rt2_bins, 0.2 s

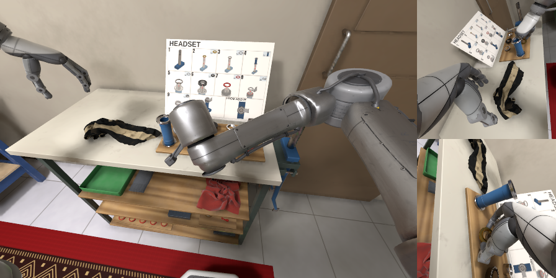R 517 90 20, 32 -29 -90, 71 70 3, 23, tips 15 22 122, 18 74 123, 7 48 68, -11 46 60. L 554 482 177, 0 0 -100, -64 77 0, 81, tips 11 -2 134, 25 -100 136, 7 -100 135, -11 -100 131. Base. Head 5 42. Camera 137 10 391, 74 6 -67, 9 -100 0

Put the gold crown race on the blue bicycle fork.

0 128 128 133 128 128 128 237 128 128 128 128 128 128 128 128 128 128 128 128 128 128 128 128 128 128 55 128 128 128 128 128 128 128 128 128 128 128 128 128 128 128 128 128
